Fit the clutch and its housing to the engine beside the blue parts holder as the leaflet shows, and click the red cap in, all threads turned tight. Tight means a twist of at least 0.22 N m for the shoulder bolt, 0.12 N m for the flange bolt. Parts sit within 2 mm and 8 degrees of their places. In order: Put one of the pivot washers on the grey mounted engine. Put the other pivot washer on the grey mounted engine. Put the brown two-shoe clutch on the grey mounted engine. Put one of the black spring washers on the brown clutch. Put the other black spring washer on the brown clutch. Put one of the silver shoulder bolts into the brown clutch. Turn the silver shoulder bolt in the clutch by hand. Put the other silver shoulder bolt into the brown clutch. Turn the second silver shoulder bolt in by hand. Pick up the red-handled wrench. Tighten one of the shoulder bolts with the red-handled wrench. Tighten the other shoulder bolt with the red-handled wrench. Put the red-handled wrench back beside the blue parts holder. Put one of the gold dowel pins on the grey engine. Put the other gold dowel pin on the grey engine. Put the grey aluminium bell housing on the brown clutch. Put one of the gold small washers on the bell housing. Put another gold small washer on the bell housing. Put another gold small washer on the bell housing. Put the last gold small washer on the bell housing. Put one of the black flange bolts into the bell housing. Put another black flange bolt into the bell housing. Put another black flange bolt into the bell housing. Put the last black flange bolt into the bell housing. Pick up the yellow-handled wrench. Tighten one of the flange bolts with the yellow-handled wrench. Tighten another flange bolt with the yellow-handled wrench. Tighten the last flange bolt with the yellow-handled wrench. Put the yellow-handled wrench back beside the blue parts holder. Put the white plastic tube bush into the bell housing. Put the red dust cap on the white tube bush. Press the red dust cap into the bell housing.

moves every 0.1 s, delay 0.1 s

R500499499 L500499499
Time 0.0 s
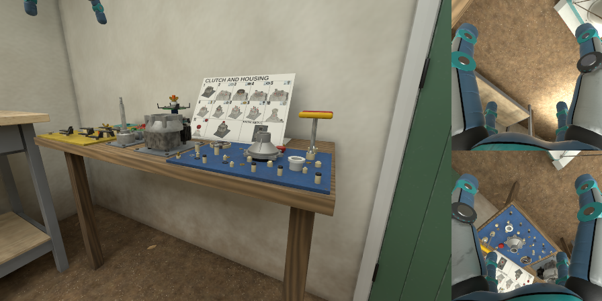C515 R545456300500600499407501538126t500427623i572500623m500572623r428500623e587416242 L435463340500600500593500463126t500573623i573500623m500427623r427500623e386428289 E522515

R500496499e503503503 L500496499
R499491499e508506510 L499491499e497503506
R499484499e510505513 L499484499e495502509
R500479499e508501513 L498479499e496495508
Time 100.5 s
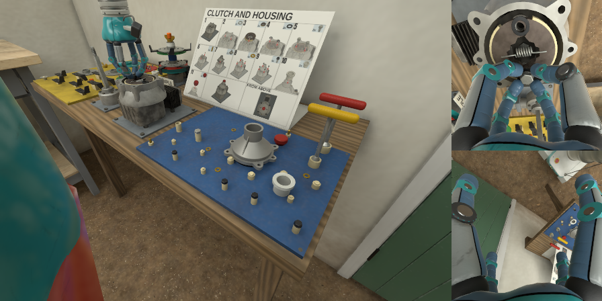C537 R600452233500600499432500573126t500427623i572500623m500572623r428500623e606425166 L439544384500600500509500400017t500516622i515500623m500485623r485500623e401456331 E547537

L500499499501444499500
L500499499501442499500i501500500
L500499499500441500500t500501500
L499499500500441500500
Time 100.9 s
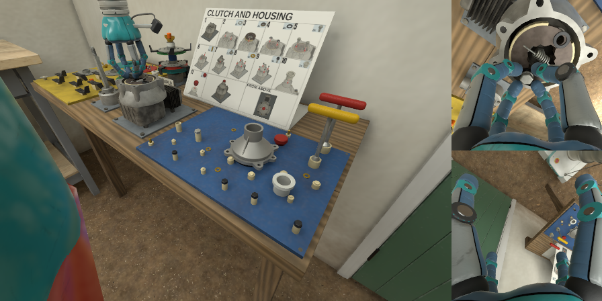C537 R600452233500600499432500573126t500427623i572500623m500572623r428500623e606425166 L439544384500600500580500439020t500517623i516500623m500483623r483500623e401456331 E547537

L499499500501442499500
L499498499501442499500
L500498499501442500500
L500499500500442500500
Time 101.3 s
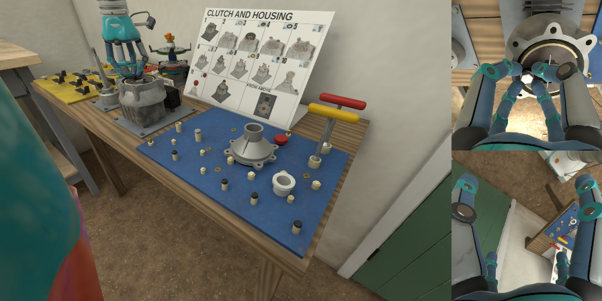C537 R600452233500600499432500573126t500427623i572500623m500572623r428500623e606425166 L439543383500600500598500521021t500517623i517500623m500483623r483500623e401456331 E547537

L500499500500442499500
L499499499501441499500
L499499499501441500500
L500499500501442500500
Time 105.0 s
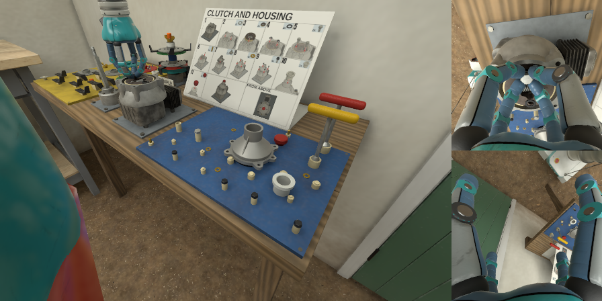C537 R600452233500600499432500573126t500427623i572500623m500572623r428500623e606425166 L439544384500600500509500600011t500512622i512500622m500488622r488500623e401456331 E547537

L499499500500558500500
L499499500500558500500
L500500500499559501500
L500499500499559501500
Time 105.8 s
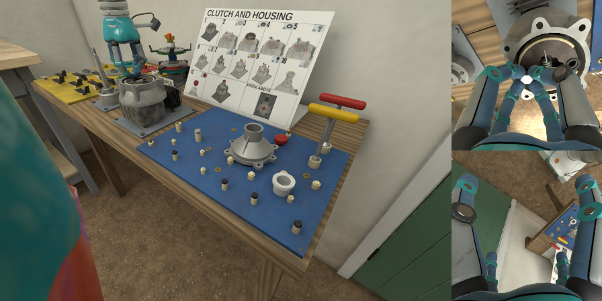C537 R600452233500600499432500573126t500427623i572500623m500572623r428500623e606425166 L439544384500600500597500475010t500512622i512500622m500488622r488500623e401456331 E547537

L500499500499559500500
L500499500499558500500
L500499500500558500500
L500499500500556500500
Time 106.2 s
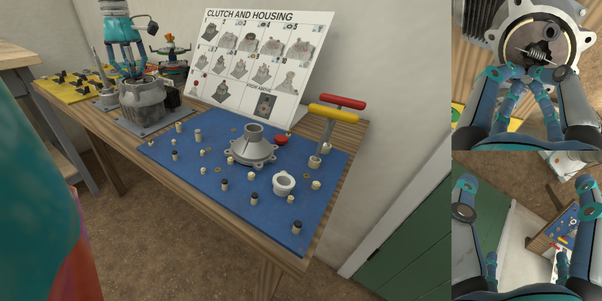C537 R600452233500600499432500573126t500427623i572500623m500572623r428500623e606425166 L439544384500600500544500410010t500512622i512500622m500488622r488500623e401456331 E547537

L500499500500546500500
L500499500500534501500
L500499500500519501500
hold
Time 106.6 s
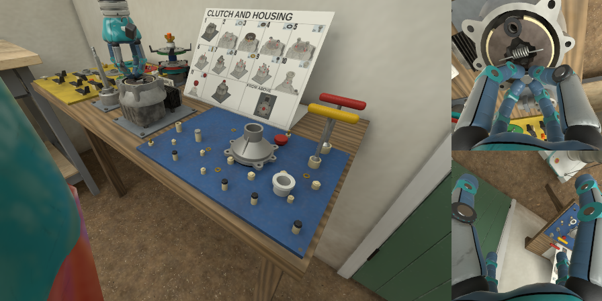C537 R600452233500600499432500573126t500427623i572500623m500572623r428500623e606425166 L439544384500600500485500401010t500512622i512500622m500488622r488500623e401456331 E547537

hold
Lt500495498i493500497m500507497r509500496
Lt500498499i497500499m500502499r503500499
Lt500501500i501500500m500499500r499500500
Lt500502500i502500500m500498500r498500500
Lt500502500i503500500m500498500r498500500
hold
L499499499
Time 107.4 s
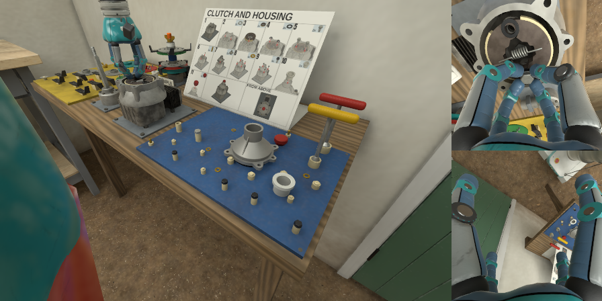C537 R600452233500600499432500573126t500427623i572500623m500572623r428500623e606425166 L439544384500600500483500402016t500515623i515500623m500486623r485500623e401456331 E547537

hold
L499499499500498500500m500499500r498500500
L500498499500488499500t500501500m500498500
L500497500500475499500
L499497500500460500500
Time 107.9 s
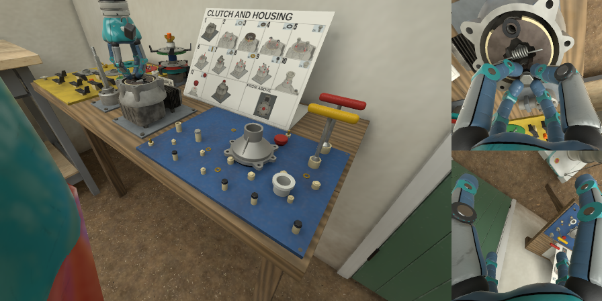C537 R600452233500600499432500573126t500427623i572500623m500572623r428500623e606425166 L439544384500600500490500401017t500515623i516500623m500485623r484500623e401456331 E547537

L499498499500449500500t500501500i501500500
L499499499501444500500m500499500
L500499500501442500500
L500499500501442499500
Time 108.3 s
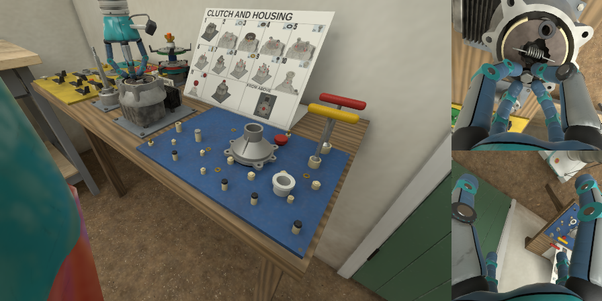C537 R600452233500600499432500573126t500427623i572500623m500572623r428500623e606425166 L439544384500600500556500417020t500516623i517500623m500484623r483500623e401456331 E547537

L500499500501442499500
L499498499501441499500
L499498499500441499500
L499499499500442500500
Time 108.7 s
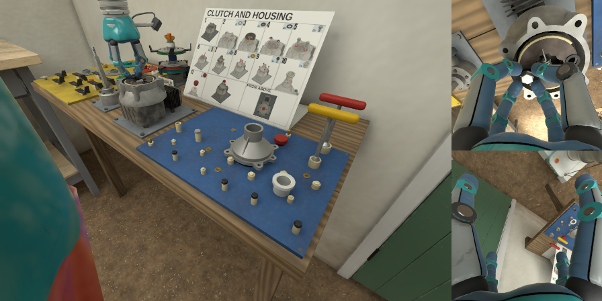C537 R600452233500600499432500573126t500427623i572500623m500572623r428500623e606425166 L439544384500600500599500488020t500517623i517500623m500483623r483500623e400456331 E547537

L500500500500442500500
L500499500501442500500e503497501
L500498500501442499500
L500498500501442499500
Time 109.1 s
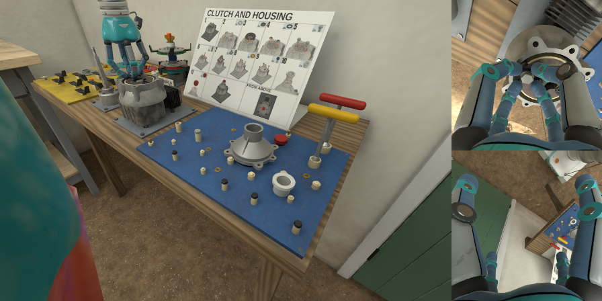C537 R600452233500600499432501573126t500427623i572500623m500572623r428500623e606425166 L438544384500600499574501568020t500517623i517500623m500483623r483500623e401456331 E547537

L499500499500441500500
L500499499500441500500
L500498499501442500500
L499498500501442500500
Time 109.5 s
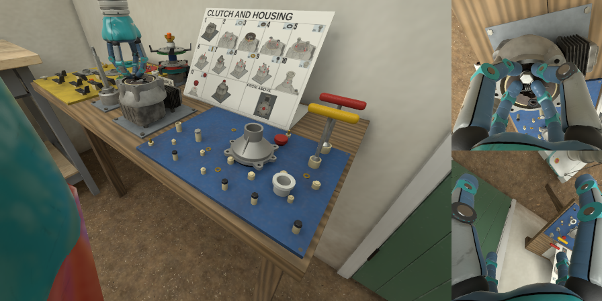C537 R600452233500600499432500573126t500427623i572500623m500572623r428500623e606425166 L439544384500600500496500600020t500517623i517500623m500483623r483500623e401455331 E547537

L499499500501442499500
L500499500500441499500
L500499499500441499500
L500499499500442500500
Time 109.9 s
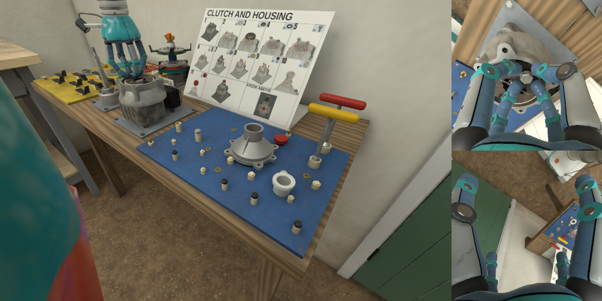C537 R600452233500600499432500573126t500427623i572500623m500572623r428500623e606425166 L439544384500600500422500562020t500517623i517500623m500483623r483500623e401455331 E547537

L499499500501445500500
L500500500501454500500
L500501499500466500500
L500500499500481499500
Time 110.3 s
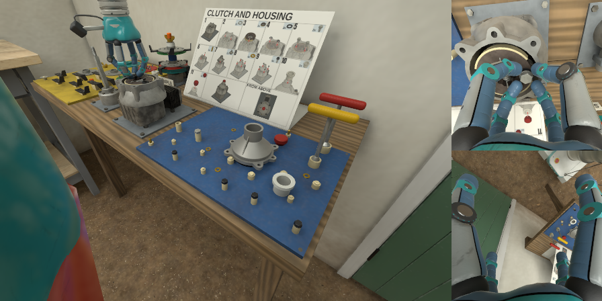C537 R600452233500600499432500573126t500427623i572500623m500572623r428500623e606425166 L439544384500600500401500489020t500517623i517500623m500483623r483500623e401456331 E547537

hold
Lr499500500
hold
Lt500497500i496500500m500503500r504500500
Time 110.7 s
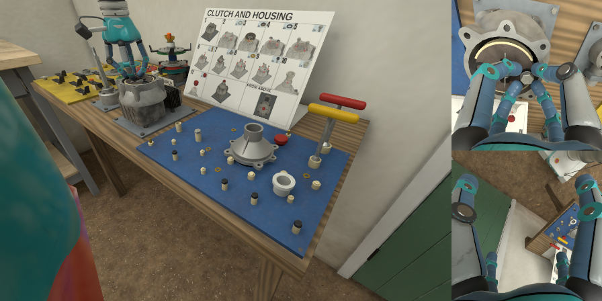C537 R600452233500600499432500573126t500427623i572500623m500572623r428500623e606425166 L439544384500600500404501472020t500517623i517500623m500483623r483500623e401456331 E547537

Lt500496500i495500500m500504500r505500500
Lt500496500m500504500r505500500
Lt500496500i495500500m500505500r506500500
Lt500501500i500500499m500505500r500500499
Lt500498499i495500498m500504498r506500497
Lt500494497i490500495m500508495r511500494
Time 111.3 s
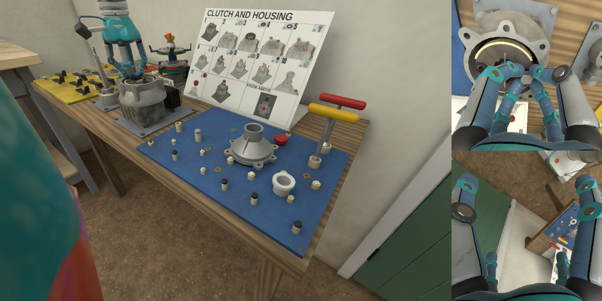C537 R600452233500600499432500573126t500427623i572500623m500572623r428500623e606425166 L439544384500600500404501472014t500514623i514500624m500487624r486500624e401456331 E547537

Lt500491495i487500493m500510493r513500493
L499499499500502500500t500492496i488500494m500509495
L499500500500512501500
L500499500500525501500t500494497
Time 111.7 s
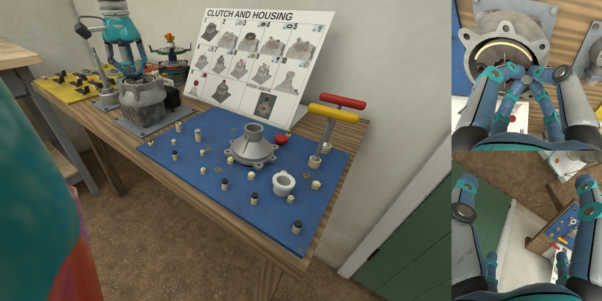C537 R600452233500600499432500573126t500427623i572500623m500572623r428500623e606425166 L439544384500600500403500475010t500512622i512500623m500488622r488500623e401456331 E547537

L500499500499540500500
L499499500499551500500
L499499500500557500500
L499499500500558500500
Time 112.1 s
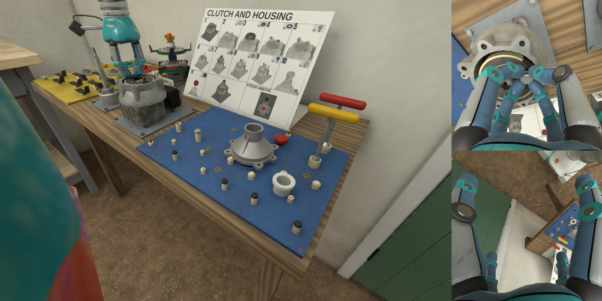C537 R600452233500600499432500573126t500427623i572500623m500572623r428500623e606425166 L439544384500600500407500537010t500512622i512500623m500488622r488500623e401456331 E547537

L499499500500558501500
L500499500500558501500
L500499500500559500500
L499499500499559500500
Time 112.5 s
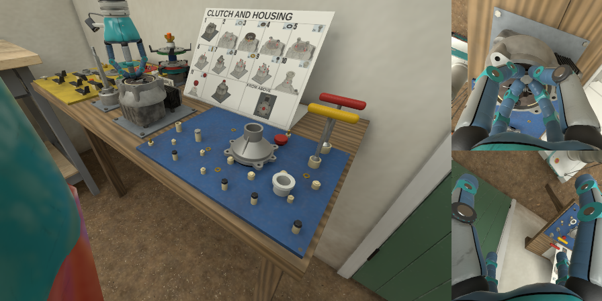C537 R600452233500600499432500573126t500427623i572500623m500572623r428500623e606425166 L439544384500600500467500595010t500512622i512500623m500488622r488500623e401456331 E547537

L499499500500558500500e502498501
L500499500500558501500
L500499500500559501500
L499499500499559500500
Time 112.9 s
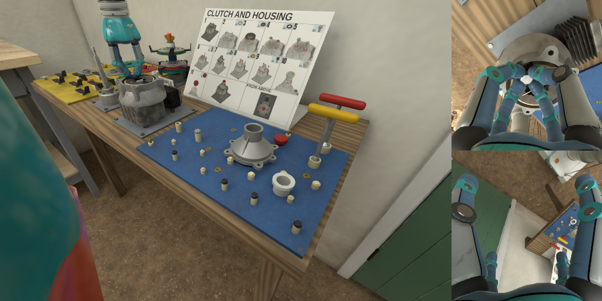C537 R600452233500600499432500573126t500427623i572500623m500572623r428500623e606425166 L439544384500600500551500586010t500512622i512500623m500488622r488500623e401456331 E547537

L499499500499558500500
L500499500500558500500
L500499500500559500500
L499499500500559500500
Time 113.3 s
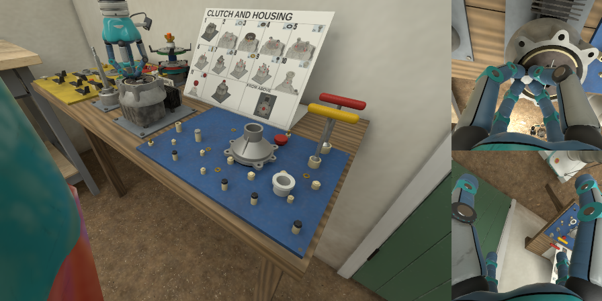C537 R600452233500600499432500573126t500427623i572500623m500572623r428500623e606425166 L439544384500600500598500518010t500512622i512500623m500488622r488500623e401456331 E547537

L500499500500558501500
L500499500500558501500
L500499500499559501500
L499499500499559500500
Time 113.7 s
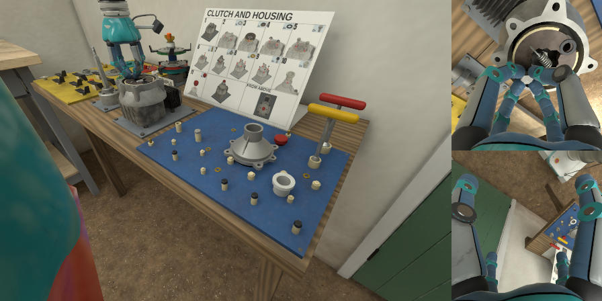C537 R600452233500600499432500573126t500427623i572500623m500572623r428500623e606425166 L439544384500600500577500437010t500512622i512500623m500488622r488500623e401456331 E547537

L499499500499558500500
L500499500500555500500
L500499500500546501500
L499498500500534501500
